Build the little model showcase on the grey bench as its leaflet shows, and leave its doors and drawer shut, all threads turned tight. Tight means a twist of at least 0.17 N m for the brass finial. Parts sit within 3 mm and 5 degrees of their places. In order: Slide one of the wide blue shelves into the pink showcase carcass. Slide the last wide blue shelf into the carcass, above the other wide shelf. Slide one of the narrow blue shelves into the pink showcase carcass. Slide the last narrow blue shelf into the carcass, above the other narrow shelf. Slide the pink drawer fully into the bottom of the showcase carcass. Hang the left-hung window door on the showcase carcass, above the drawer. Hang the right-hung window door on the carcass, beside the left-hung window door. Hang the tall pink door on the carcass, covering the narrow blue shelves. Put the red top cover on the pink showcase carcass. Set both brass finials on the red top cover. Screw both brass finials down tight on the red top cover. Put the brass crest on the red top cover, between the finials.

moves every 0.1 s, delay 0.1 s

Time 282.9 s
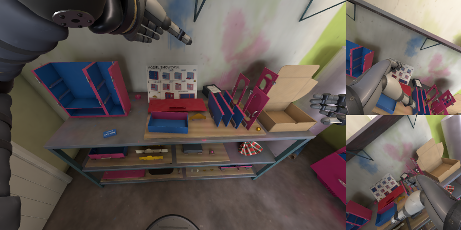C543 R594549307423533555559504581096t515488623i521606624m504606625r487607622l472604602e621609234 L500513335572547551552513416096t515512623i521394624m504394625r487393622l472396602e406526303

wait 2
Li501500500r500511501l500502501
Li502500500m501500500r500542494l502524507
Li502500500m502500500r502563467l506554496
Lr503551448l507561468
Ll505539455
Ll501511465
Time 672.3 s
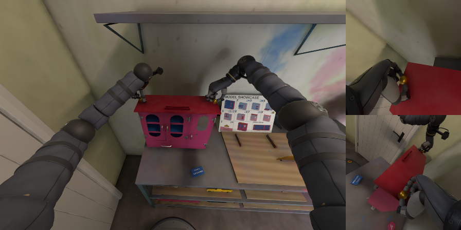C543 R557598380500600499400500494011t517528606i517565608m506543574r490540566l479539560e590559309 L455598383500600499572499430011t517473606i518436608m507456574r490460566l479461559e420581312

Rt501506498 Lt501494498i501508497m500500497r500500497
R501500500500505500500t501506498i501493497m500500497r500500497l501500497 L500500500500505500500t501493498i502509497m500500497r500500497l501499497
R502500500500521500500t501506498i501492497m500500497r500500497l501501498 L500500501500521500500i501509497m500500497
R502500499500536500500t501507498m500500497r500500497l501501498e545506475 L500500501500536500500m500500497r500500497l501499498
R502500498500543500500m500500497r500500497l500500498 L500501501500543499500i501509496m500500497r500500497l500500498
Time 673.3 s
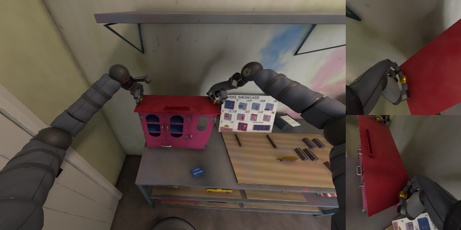C543 R558598380500600499444501583009t517530606i518564608m506543564r490540558l479541552e614558293 L455598384500600499476499403009t519471606i518436608m507456564r490459558l479460552e402582303

R501501497500545500500i502491496r500501499l500501499 L501501500500545500500
R500501497499547500500 L501501500499547499500
R500501497500550499500 L501501500500550499500r500499499l500499499
R499501497500551499500m500501500r500502499 L501501499500551500500
R499501498500547499500 L501501499500547500500
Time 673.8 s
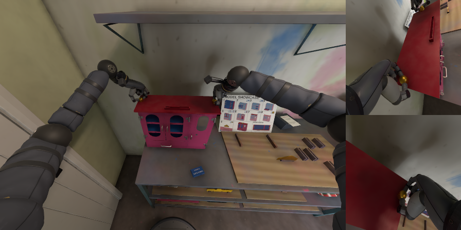C543 R558598379499600499518501598010t517530606i518564608m506544563r490541557l478542551e610555296 L455598384500600500415500448010t518471606i518436608m507455563r490458557l478459551e405579307

R498501498500543499500 L500501499500542500500
R499500498499534499500t501504499i501494498e473497517 L500501499500534500500t500497499i501506498r500499500
R499500499499518499500t501501500i500499500r500499500 L500501499500518500500t500499500i500501500r499500500
R499500500500506499500t501499500i500502500 L499500498500506500500t500501500i500499500r500501500
Rt501497500i500503500 L499500499t499503501i500497500
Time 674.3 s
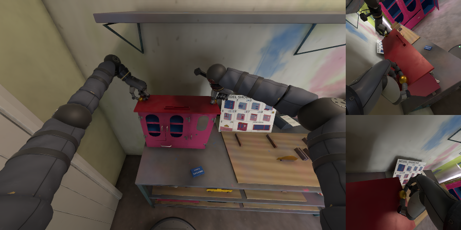C543 R558598378499600500575500566010t516529607i518564608m506545563r490542556l478542551e597554305 L456598384501600500401501512010t518471606i517435609m507455563r490458556l478458551e422567316

R499501500t500496500i499504500 Lt499504500i500497499
Rt500494500i499506500m500499502r500500502l500499501 Lt499507501i499494499m500500502r500500501l500501501
Rt500494501i499507500m500498506r500500504l500500503 Lt499506500i499493499m500501506r500500504l501503503
Rt500496500m500498507r500499503l501498505 Li499495499m500502507r499499505l500501504
Rm500499507r500499506l500499503 Li500499499m500501507r500501506l500501503
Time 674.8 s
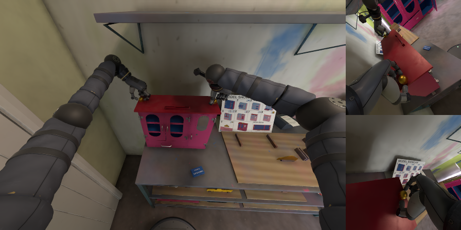C543 R558598378500600500576500565021t516522607i517572608m506544567r490542559l478541553e597554305 L456598384501600500401501513021t517478607i516427608m507456567r490459559l478460553e422566316

Ri499500499m500500505l501498504 Lm500500506r500500504l500500505
Rm500501504r500499504
Rr500500502l501499503 Lr500500502l501500504
Rm500500501r500500502l500500502
Lr500500502
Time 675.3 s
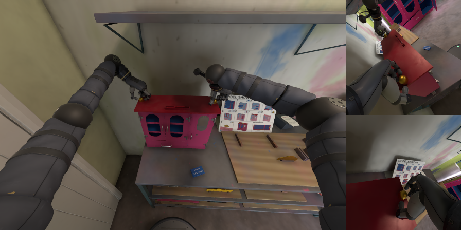C543 R558598378500600500576500565022t516521607i517573607m506544574r490540565l479539559e597554305 L456598384501600500401501513022t517479607i517427607m507457574r490459565l479461559e422566316

Lr500501501
R500500500500494500500 L500500500500494500500r500501501
R500500500500480500500 L499499500500479500500
R501499500500467500500 L498499499500467500500
R501498500500459501500e529501480 L498499498500459500500
R501498500500454501500 L499498498500454500500
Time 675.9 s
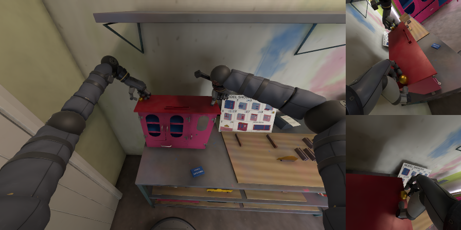C543 R558598379500600499548500588022t516521607i517573607m506543574r490540566l479539559e606555299 L455598384500600500403500477022t517479607i517427607m507457574r490460566l479461559e410576309

R501499501500452501500 L500499498500452500500e471513481
R501500502500452501500 L501500499500452500500
R500500503500454501500 L501500499500454499500
R499501503500456501500 L500500499500456499500
R499501502501456501500 L499500499499456500500
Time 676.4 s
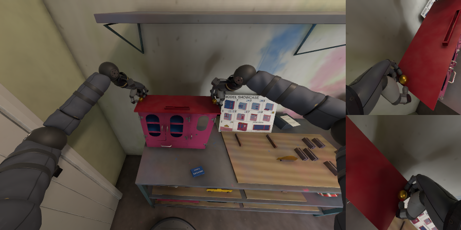C543 R558598380500600499464501593022t516521607i517573607m506543574r490540566l479539559e613559293 L455598384500600500455500411022t517479607i517427607m507457574r490460566l479461559e400581303

R499501501501456501500 L500500499499456500500
R499501501501459501500e485506513 L501500499500460500500
R499500501500475501500 L501500500500475500500
R499500500500491500500
R499499499
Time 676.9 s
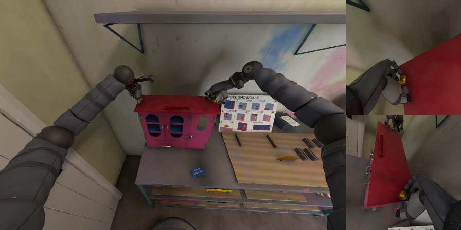C543 R557599380499600499416500554022t516521607i517573607m506543574r490540566l479539559e608562297 L455599383501600500516500401022t517479607i517427607m507457574r490460566l479461559e405581306

Rt501505500i501495501 Lt500495500i500505501
hold
Ri501495500 Li500505500
Rt500502500i500495500 Li501506500
Ri500495500 Lt501499500i501505500
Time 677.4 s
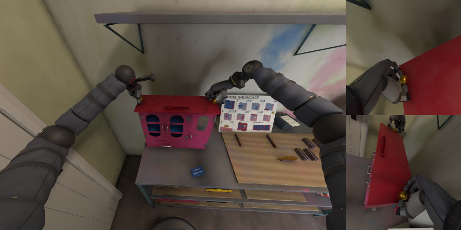C543 R557598380499600499416500554016t517525607i517568608m506543574r490540566l479539559e608562298 L455598383500600499516499401015t517475607i517432608m507457574r490460566l479461559e406581306

R500500500t500502500i500495500 Lt501498500i501505500
Rt500503500i500499500 Lt501497500i500500499
Rt500504499 Lt500496499
Rt500501499i500497499 Lt499499499i500503499
Rt500503498i501493497m500500498r500500498l500500498 Lt500497498i501507498m500500498r500500498l500500498
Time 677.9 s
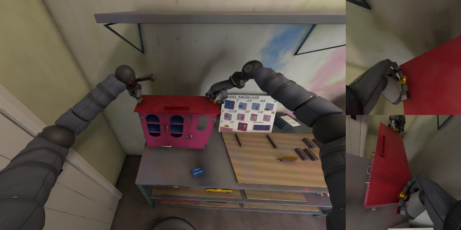C543 R557598380500600500416500554011t517528607i517565608m506543574r490540566l479539559e608562298 L455599383500600499516499401011t518472607i518435608m507457574r490460566l479461559e406581306

Rt501506497i502490495m500500497r500500497l501500497 Lt501495497i502510496m500500497r500500497
Ri502491496m500500497 Lt501494497m500500497r500500497l501500497
R501500499500504500500t501507498i502491497m500500497r500500497l501501497 L500499499500504500500t500493498i501509497m500500497r500500497
R501500498500519500500m500500497r500500497 L501499500500519500500m500500497r500500497l501499498
R501500498500534499500i501491496m500500497l500500498 L501500500500534500500m500500497r500500497l500500498
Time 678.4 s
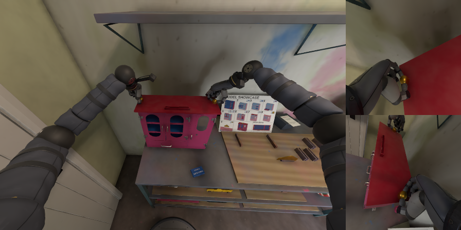C543 R557598380500600499419500559010t517529606i518563608m506543570r491540562l479540556e610561296 L455599383500600499510499401009t518471606i518437608m507456570r490460562l479460556e404581305

R501500498500540499500t501507497m500500497r500500497l500500498 L501500500500540500500i502509496m500500497r500500497l500500498
R501501498500542500500 L501500500500541500500
R501501497500542500500m500500497r499501497l500501498e502489498 L501501499500541499500m500500497r500499497l500499498
R500501497500541500500 L501501499500541499500
R499500497500541500500 L501501499500542500500
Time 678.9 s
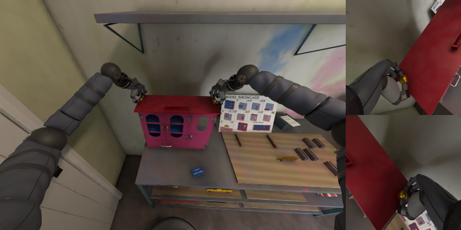C543 R558598379500600499480501598009t516529606i518563608m506543565r490541558l479540553e613556293 L455598384500600499441499420009t518470606i518436609m507456565r490460558l479460553e401580304

R499500497500542499500t503506497m500501498r500501499l500501499 L501500499500542500500i502510495m500499498r499499499l500499498
R498500498500542499500e478493518 L502500498500542499500
R497500498500541499500 L502501497500542499500
R496500498500540499500t505506497m500501499r500501499 L502501496500541500500r500498499
R494500499500537499500t504505498i501494498e470496519 L500501497500537500500t500496499i501508496r500499499
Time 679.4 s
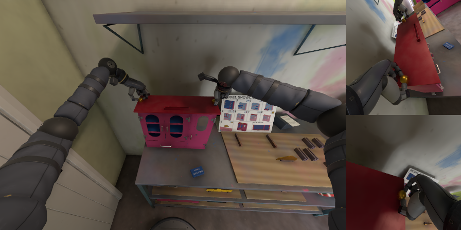C543 R558599379499600500554501584008t514530606i518562607m506544563r490542557l478542551e602554302 L455599385500600500401500484009t518470606i518436609m507455563r490459557l478458551e414572313

R494500500500524499500t502502499i500498499 L499501498499524500500t500498499i500503498
R494499502t501499500i500501500m500499501r500499500 L498501499499510500500t499500499i500499500r500501501
Rt501496501i500503500 Lt499502500i500498500
Rt501495500i500503500 Lt499504501i500497500
R498500500499500500500t500494501i500503499 L499501501t499505500i500497500
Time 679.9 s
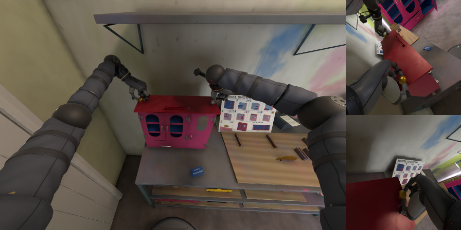C543 R557598379500600500576500565011t514528607i518565608m506544563r490541556l478542551e597553306 L455598384501600500401501513012t518472606i517433609m507455563r490459557l478458551e422566316

Rt501493501i499509499m500499504r500499504l500500502 Lt499507500i499492499m500501505r500501504l500500503
R500500499t502495500i499509500m500500506l500499503 Li499493498m500500506l500501503
Ri499506500m500500506r500501505 Li499496498m500500506l501502506
Rt502500499i500501500m500500506r500500505l501498505 Li500500499m500500506r500500502l500501503
Ri500499500m500500505 Li500502500m500501505r500500502l500500503
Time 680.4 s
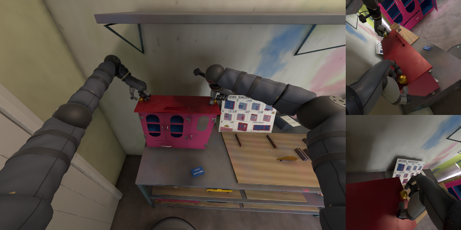C543 R557599378500600500576500565024t515521607i517574608m506544570r490541561l478541554e597553306 L455599384501600500401501512024t517480607i516425607m507456569r490460561l479460556e422566316

Rr500499503l500500503 Lr500500502l500500502
Ri500499500r500500502l500500502 Lr500500502
Rm500500501 Lr500500502
Lm500500501r500500502l500500501
R500500500500499500500 L500500499500499500500r500500502
R500500500500493500500 L501500500500493500500
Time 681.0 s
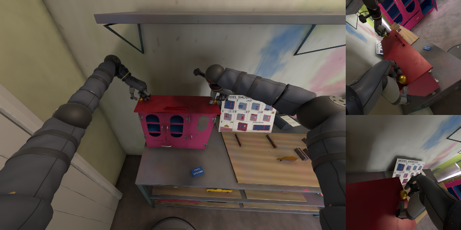C543 R557599378500600500576500565022t516521606i517573607m506544574r490540566l479539559e597553306 L455599384501600500401501512022t516480607i517427608m507457574r490460564l478460558e422566316

R501500501500485500500 L500499500500485500500r500500501l501501501
R501499501500477500500 L500499499500477500500
R501499500500471500500 L499499499500471500500
R501499500500468501500 L499499499500468500500e471516484
R501499500500468501500 L500499499500468500500
